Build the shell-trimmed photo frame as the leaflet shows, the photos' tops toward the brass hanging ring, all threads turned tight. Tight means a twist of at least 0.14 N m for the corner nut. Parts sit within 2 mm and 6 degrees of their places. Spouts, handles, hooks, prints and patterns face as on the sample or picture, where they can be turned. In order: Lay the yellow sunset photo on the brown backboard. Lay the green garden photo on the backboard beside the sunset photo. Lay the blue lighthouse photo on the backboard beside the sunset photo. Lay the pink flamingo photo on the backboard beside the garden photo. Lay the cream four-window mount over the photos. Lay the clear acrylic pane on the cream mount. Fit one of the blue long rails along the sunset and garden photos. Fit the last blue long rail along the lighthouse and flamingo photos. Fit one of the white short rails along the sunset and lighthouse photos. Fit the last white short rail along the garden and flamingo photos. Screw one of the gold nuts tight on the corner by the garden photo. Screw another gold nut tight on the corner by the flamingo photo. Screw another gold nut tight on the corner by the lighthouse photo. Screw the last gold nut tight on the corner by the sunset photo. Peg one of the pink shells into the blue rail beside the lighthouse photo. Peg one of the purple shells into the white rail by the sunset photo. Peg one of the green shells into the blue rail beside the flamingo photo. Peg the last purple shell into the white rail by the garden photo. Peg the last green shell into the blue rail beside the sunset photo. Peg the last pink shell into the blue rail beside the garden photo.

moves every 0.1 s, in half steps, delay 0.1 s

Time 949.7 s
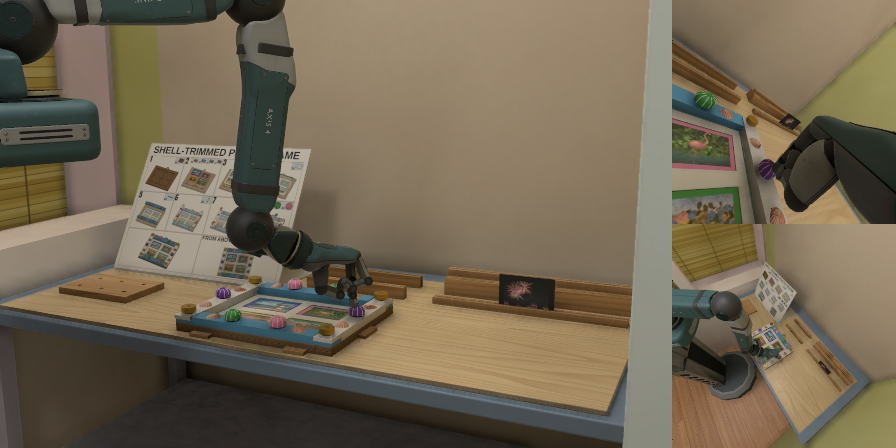C511 R506595575537592513585461536000t521544580i518546624m506544574e469469557

R500530500
hold
hold
R501520499
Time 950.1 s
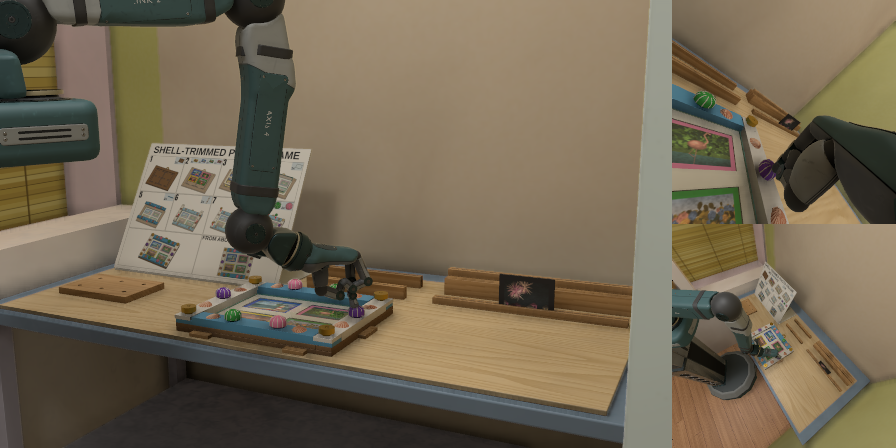C511 R506595575537592514585461536000t521544580i518546624m506544574e469470557

R501510499
R501502499i500502501
R501492499
R500482500i499504501
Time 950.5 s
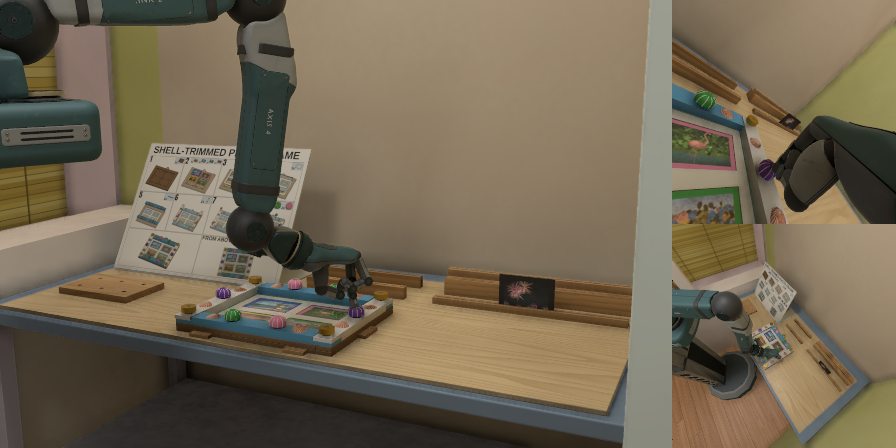C511 R506595575536593513585462536000t521544580i518546624m506544574e469468557

R501474501
R500482500i500501500
hold
Ri500502501
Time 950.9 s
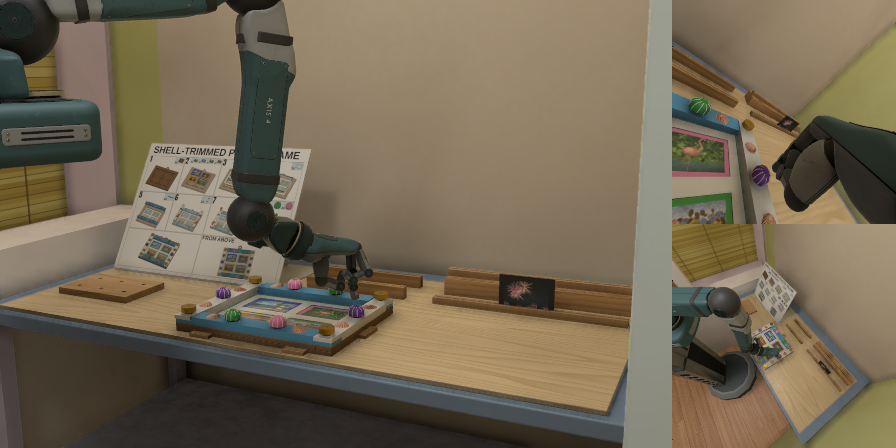C511 R506591575535593512585462537000t521544580i518546624m506544574e468464556

R500500500i499502501
R499500501
R497498516500496500500
R492498536500492500500
